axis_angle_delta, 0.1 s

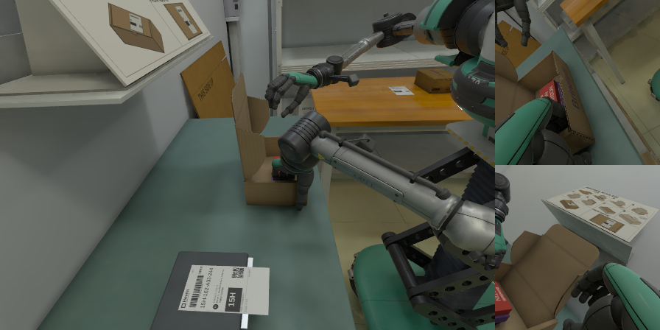R 518 -136 935, 57 42 -70, 57 42 71, 31, tips 15 24 124, 21 70 126, 4 70 125, -13 70 121, -27 73 109. L 485 108 819, 2 5 -100, -5 100 4, 26, tips 15 -27 125, 21 -68 126, 4 -68 125, -12 -68 122, -28 -70 109. Base. Camera 534 565 1201, 10 -84 -54, -99 -8 -7

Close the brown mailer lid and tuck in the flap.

right position: 0.1 0.2 0.2; rotation: -0.08 0.23 0.97 2.1; gripper: 3.5; thumb: 0.0 -0.3 0.1; index: 0.0 0.2 0.0; middle: 0.0 0.3 0.0; ring: 0.0 0.3 0.0; little: 0.0 0.2 0.0
left position: -0.1 0.2 -1.8; rotation: 0.97 0.22 -0.06 1.8; gripper: 3.4; thumb: 0.0 0.0 0.0; index: 0.1 -1.7 0.2; middle: 0.0 0.0 0.0; ring: 0.0 0.0 0.0; little: 0.0 0.0 0.0
base: 0.0 0.0 0.0
